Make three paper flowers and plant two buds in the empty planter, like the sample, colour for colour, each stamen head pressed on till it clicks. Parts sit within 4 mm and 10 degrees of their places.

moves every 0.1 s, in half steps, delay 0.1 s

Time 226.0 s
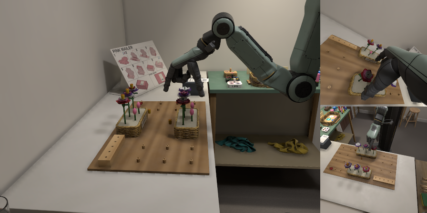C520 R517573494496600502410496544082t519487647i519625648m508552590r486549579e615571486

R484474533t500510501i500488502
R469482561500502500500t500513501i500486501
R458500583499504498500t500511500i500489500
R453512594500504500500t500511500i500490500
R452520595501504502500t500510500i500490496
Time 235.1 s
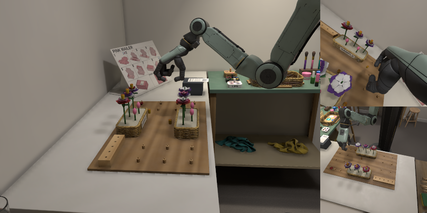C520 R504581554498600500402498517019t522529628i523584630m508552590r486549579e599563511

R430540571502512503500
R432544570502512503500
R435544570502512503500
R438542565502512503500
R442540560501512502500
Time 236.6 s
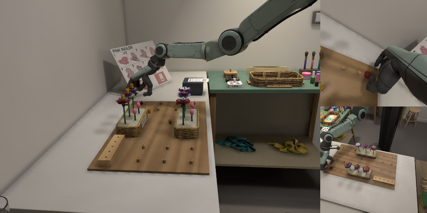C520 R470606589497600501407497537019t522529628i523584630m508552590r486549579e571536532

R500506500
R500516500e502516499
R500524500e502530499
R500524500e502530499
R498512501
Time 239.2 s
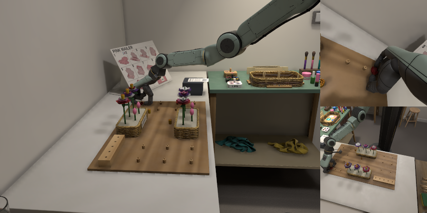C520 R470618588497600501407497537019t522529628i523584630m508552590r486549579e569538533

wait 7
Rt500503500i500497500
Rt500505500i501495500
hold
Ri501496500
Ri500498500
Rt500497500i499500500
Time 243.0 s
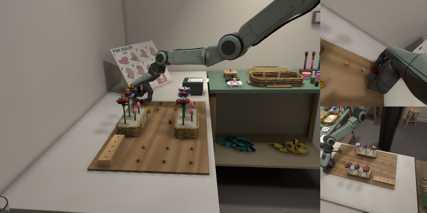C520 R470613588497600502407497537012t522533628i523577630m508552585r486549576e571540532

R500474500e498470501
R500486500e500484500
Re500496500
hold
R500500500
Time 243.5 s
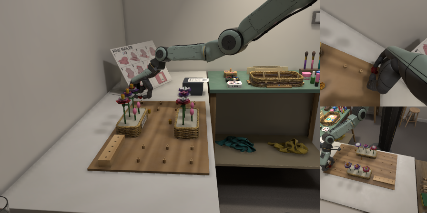C520 R470610589497600502407497537012t522533628i523577630m508552585r486549576e571536532

hold
hold
R509488491
R519474482500496500500
R528466470500494500500
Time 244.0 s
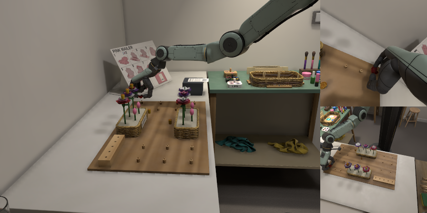C520 R472607587497600502407497536012t522533628i523577630m508552585r486549576e574540530

R535464463498494501500
R540464460498492501500
R543464457499492498500
R549462448499492498500
R555458442499490498500
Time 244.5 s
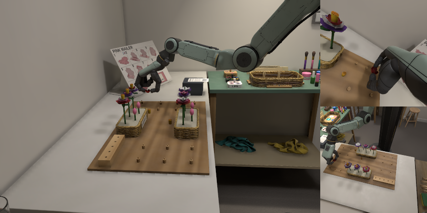C520 R484597575496600502405496530012t522533628i523577630m508552585r486549576e586553521

R561454437499488498500
R567452431499488498500
R569454427498488497500
R569456427498488497500
R569456427499488498500
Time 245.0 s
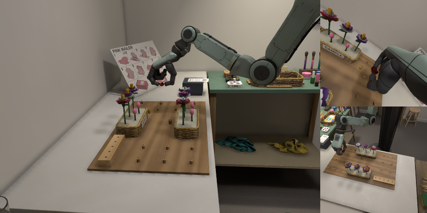C520 R502584556496600502402496520012t522533628i523577630m508552585r486549576e600563510

R570458426497488500500
R569462427496488498500
R567466431498488497500
R554480445498490497500
R537494462498492497500
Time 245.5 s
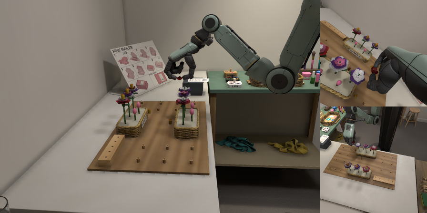C520 R520574538495600501401495510012t522533628i523577630m508552585r486549576e611569502

R518502480
R505502494
hold
hold
hold
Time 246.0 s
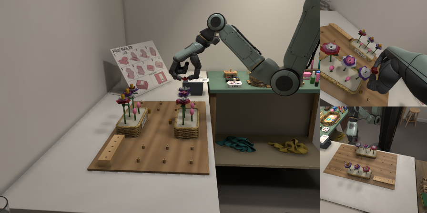C520 R522574535497600500400497508012t522533628i523577630m508552585r486549576e613569500

hold
hold
R498510487
R496520476
R498524480
R499522491
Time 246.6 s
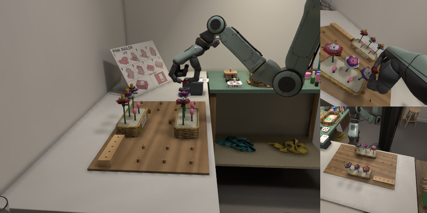C520 R522578532497600500400497508012t522533628i523577630m508552585r486549576e615570498

R502520499
R501516502
R500508500
hold
R500500500
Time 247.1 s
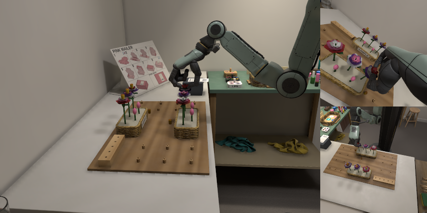C520 R522581531497600500400497508012t522533628i523577630m508552585r486549576e617570497

hold
hold
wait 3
Ri500499500
Rt500499500i500501500
hold
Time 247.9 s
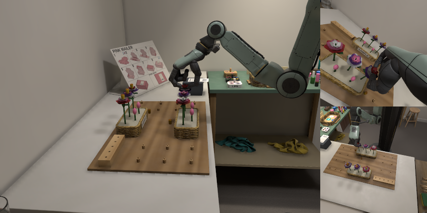C520 R522581531497600500400497508012t522533628i523577631m508552585r486549576e617570497

Rt500498500i500502500
Rt500498500i500502500
Rt500498500
Ri500503500m500500502r500500502
R500490500t500500501m500500503r500500503
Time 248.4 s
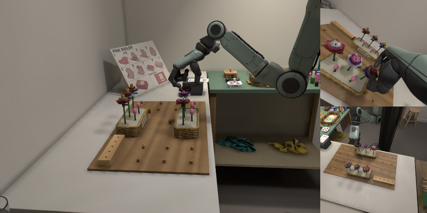C520 R522581531497600500400497508016t522531628i523579631m508552585r486549576e617570497

R500472500m500500504
R500460500r500500502
R500458500
R500470500r500500501
R500486500
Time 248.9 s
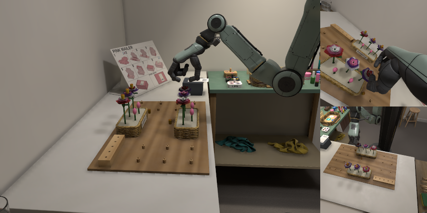C520 R522573531496600500400496508017t522531629i523582631m508552589r486549579e613569500

hold
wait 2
Rt500497504i499505506m499500505
Rt500486515i500518517m498502525
Rt501474520i503533519m498527550
Rt501466515i506536511m500564553
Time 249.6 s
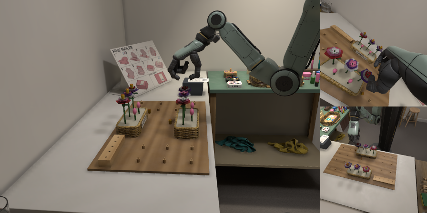C520 R522572531497600500400497508031t522523639i522594644m507552605r486549579e612569500

Rt499470505i507524502m501563535
Rt497482499i505510499m502548511
Rt497492497m501521500
Rt498497499i501501500
Rt499502500i501499500m500498499
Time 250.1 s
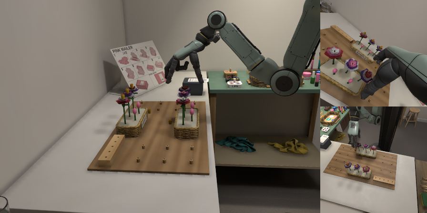C520 R522572531497600500400497508115t520488648i530624650m508624650r486549579e612569500

Rt499506501i501496500m500492500
Rt500510501i500492500m500489500
Rt500511500i500491500m500489500
Rt500511500i500490500m500489500
Rt500511500i500490500m500489500
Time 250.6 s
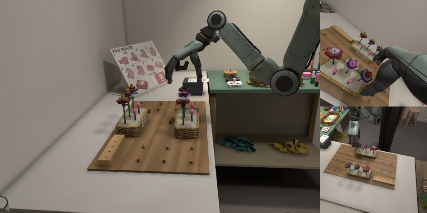C520 R522572531497600500400497508095t520499649i531615650m508612650r486549579e612569500

Rt500510500i500489500m500489500
Rt500511500i500489500m500489500
Rt500511500i500489500m500489500
Rt500511500i500489500m500489500
Rt500510500i500489500m500489500
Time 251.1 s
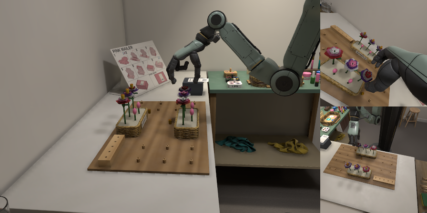C520 R522572531497600500400497508062t520515649i531598650m508595650r486549579e612569500

Rt500509500i500489500m500489500
Rt500509500i500489500m500489500
Rt500509500i500489500m500489500
Rt500510500i500493500m500495500
Rt500509500i500495500m500496500
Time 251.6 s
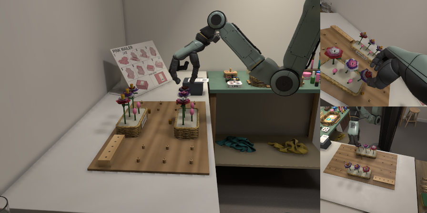C520 R522572531497600500400497508031t520529649i531580650m508578650r486549579e612569500

Rt500503500i500496500
Rt500499500i500499500m500499500
Rt500503499i500497499m500497499r500500499
Rt500501500i500499500m501500500r500500501
R498498501t500502500m500499500r500499500
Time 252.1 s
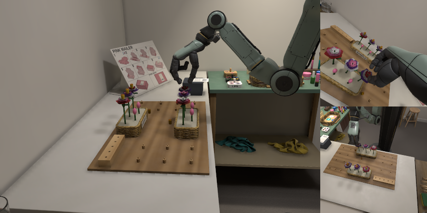C520 R522572531497600500400497508020t520536648i531575649m508575649r486549579e612569500

R496492501t500504499i500498500m500498500r500500499
R491486504500502500500t500501500i500501500m500501500r501500500
R479486512i500501500r500500501
R471494521500504500500i500501500r500500501
R464506525
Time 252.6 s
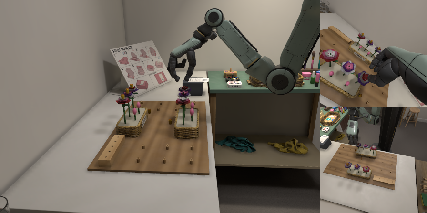C520 R518570534497600500401497510020t520537648i531576650m508576650r487548580e608568502

R460512526500504500500
R460516526500504500500
R461520525500504500500
R461522525500504500500
R461524525500506500500
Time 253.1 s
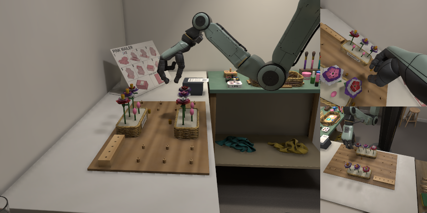C520 R506575541498600499401498513020t520537648i531576650m508576650r487548580e601565506

R463526524
R464528522503504500500
R464528522503504500500
R464530522500504500500
R467532523500506500500
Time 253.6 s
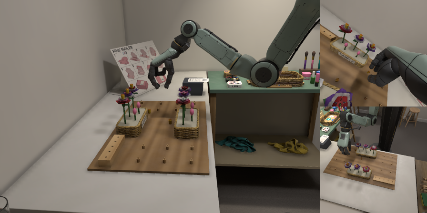C520 R496583547499600500401499517020t520537648i531576650m508576650r487548580e595562509

R467532523
R469534522501504502500
R471536521501504502500
R472538520500504500500
R474540516500504500500
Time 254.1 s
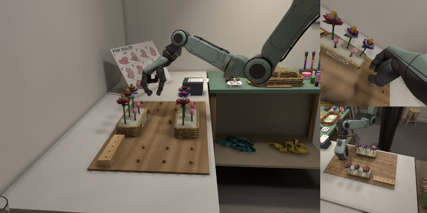C520 R488593553500600499402500521020t520537648i531576650m508576650r487548580e590559512

R476542514501506502500
R480544514
R487542509502504499500
R492536506
R497522502501502502500
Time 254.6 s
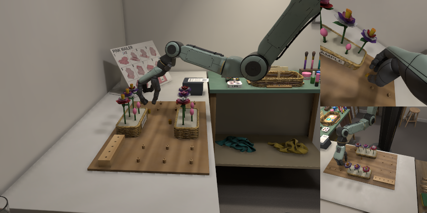C520 R483604556501600500403501525020t520537648i531576650m508576650r487548580e588557513

hold
hold
hold
hold
hold
hold
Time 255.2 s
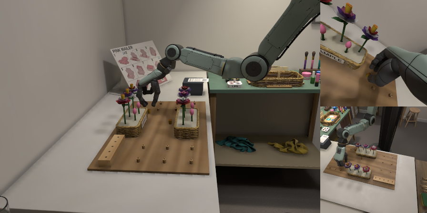C520 R483605556500600500403500525020t520537648i531576650m508576650r487548580e588558512

R500516500
R500532500
R502534499
R500524500
R502514499
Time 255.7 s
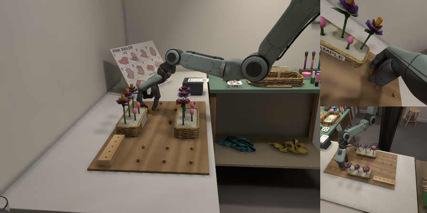C520 R483611556500600500403500525020t520537648i531576650m508576650r487548580e589558512

hold
hold
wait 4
Rt500503500i500497500m500497500
R500500503t500505500i500496500m500496500
Ri500496500m500495500
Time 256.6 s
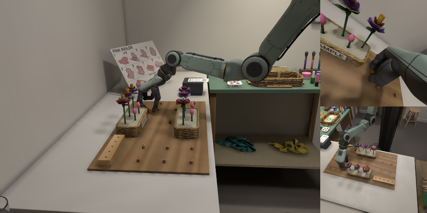C520 R483612556500600500403500525017t520538649i531574650m508575650r487548580e589558512

Rt500504500i500496500m500495500
Rt500504500i500496500m500495500
Ri500496500
Rt500503499i500499499m500499499r500500499
Rt500505498i499498499m500498499r500500496
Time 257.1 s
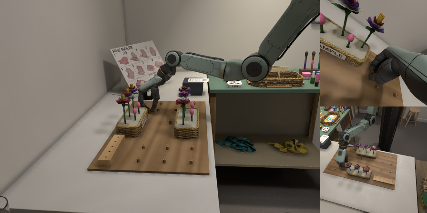C520 R483612557500600500403500525006t520543649i531569650m508568650r487548580e589558512

hold
Rt500505498i499497499m500497499r500500496
Rt500505499r500500497
Rr500500497
Rr500500497
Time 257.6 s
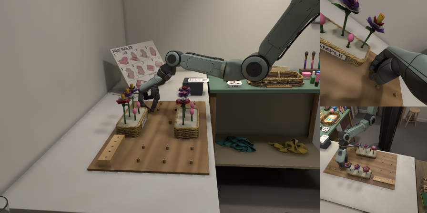C520 R483612557500600500403500525005t520544648i530569649m508568649r487548574e589558512

Rr500501497
R500496500
R500488500
R502480499r500501498
R503472498
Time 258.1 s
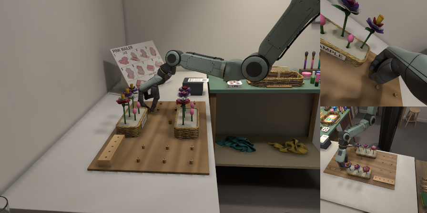C520 R483610557500600500403500525005t520544648i530569649m508568649r487549571e589558512

R516458491
R533438481
R548428471
R559424466
R564426462
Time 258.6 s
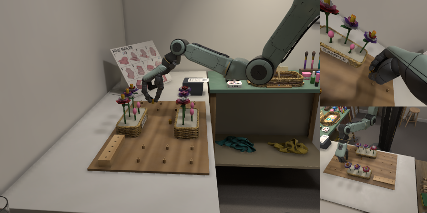C520 R491595552499600501403499525005t520544648i530569649m508568649r487550569e596562508

R567428460
R569432459
R573434458
R573438458
R572444459
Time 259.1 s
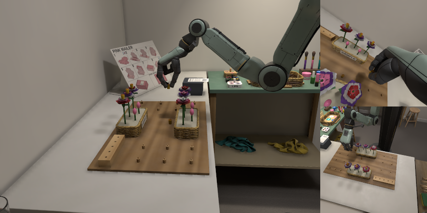C520 R510576541498600501403498526005t520544648i530569649m508568649r487550569e605567503

R561460465
R545478473
R527492483
hold
R502502499
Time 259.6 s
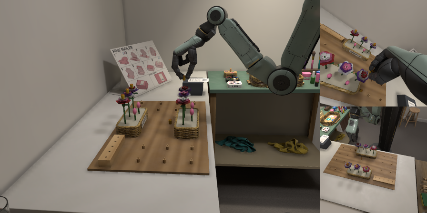C520 R523568534499600500403499525005t520544648i530569649m508568649r487550569e610569500

hold
R500500500499500498500
hold
hold
hold
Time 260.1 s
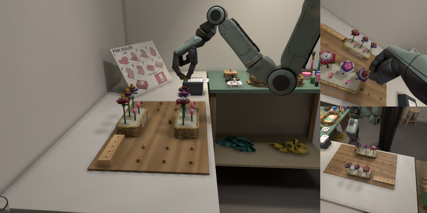C520 R523568534500600500403500525005t520544648i530569649m508568649r487550569e609568500

R499510488
R497520478
R497524482
R498522494
R502520499
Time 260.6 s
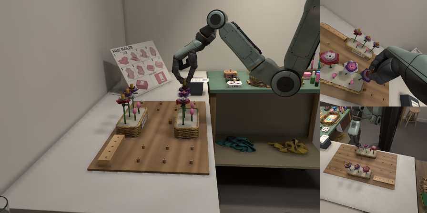C520 R522573530500600500403500525005t520544648i530569649m508568649r487550569e613569498

R500514500
R500508500
R500502500
hold
hold
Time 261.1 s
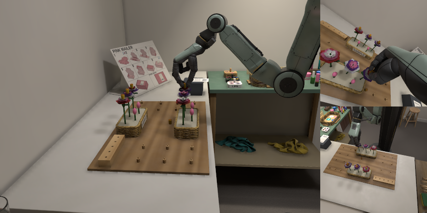C520 R522575530500600500403500525005t520544648i530569649m508568649r487550569e614570497

hold
hold
hold
hold
Rt500502499i500499500m500499499
Rt499500500i500499500m500499500
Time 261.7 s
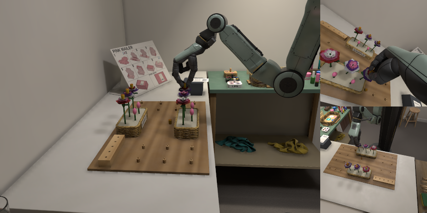C520 R522575530500600500403500525005t520544648i530569649m508568649r487550569e614570497

Rt500499500i500501500m500501500
Rm500501500
Rt500499500i500502500m500502500
Rt500499500
Ri500502500m500502500
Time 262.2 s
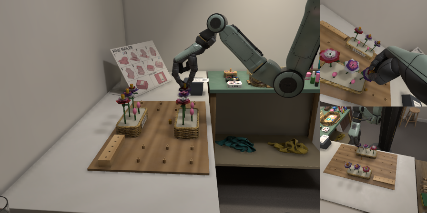C520 R522575530500600500403500525008t519543648i531571650m508570649r487550569e614570497

Rt500499500i500501500r500500501
R500492500t500499500m500502500r500499505
R501478502t500498500r500499507
R502476503r500499507
Rr500499505
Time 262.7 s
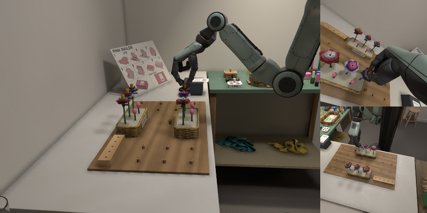C520 R522572531500600500403500525012t519541648i531572650m509572649r487549575e612569498

R500498500r500499503
Rr500500502
hold
Rt500503500i500498500m500497500r500500501
Rt500504500i500496500m500495500
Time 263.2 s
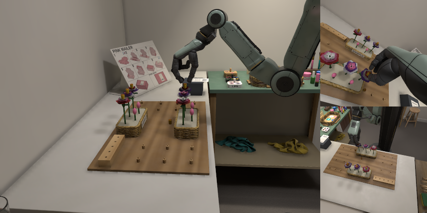C520 R523571531500600500403500525013t519540648i531572650m509572650r487549579e612569498

Rt500504500
Rt500504500i500496500m500495500
Rt500504500i500496500m500495500
Rt500504500i500496500m500495500
Rt500504500i500496500
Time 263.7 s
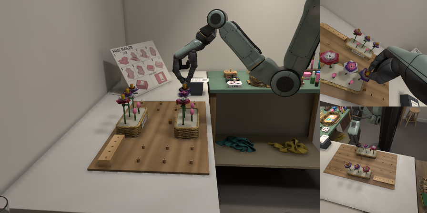C520 R523571531500600500403500525000t520546649i531566650m509564650r487548580e612569498

Rt500501500i500499500m499500500
R500504500t500504499i500498499m499498499r500500499
R500510500t501508497i499497498m499495498r500500496
R500514500t501509497i499496499m500494498
R500514500t500505498i499498500m500497499r500500496
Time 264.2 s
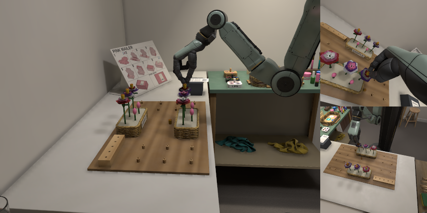C520 R523573531500600500403500525000t520550648i530563649m508561649r487548577e613569498

R500512500t500502499i500499500m500498499r500500497
R500516500t501506498i500498499m500497498r500500497
R500518500t501508497i500497499m500496498r500500497
Rr500501497
R501512502t501508498r500501497
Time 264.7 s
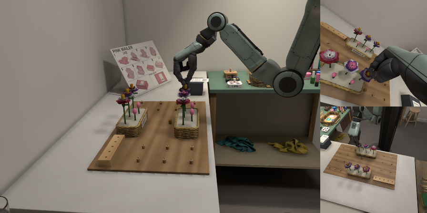C520 R522574531499600500403499525000t520550648i531562649m508561649r487548572e614570497

R501504502r500501497
R498498501
R498492501r500501498
R500490500r500502498
hold
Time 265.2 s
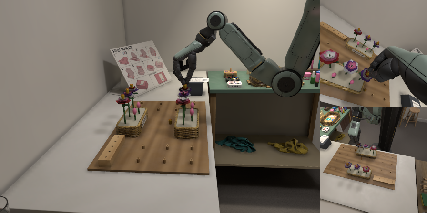C520 R522572531500600500403500525000t520551648i531562649m508561649r487550568e612569498

Ri499497499
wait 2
Rt500506498i499498499m499498499r500500501
Rt500499499i500503500m500504500r500498505
Rt500491501i500510501m500510501r500497508
Rt500488501i501511501m500512501r500499507
Ri500508500r500499507
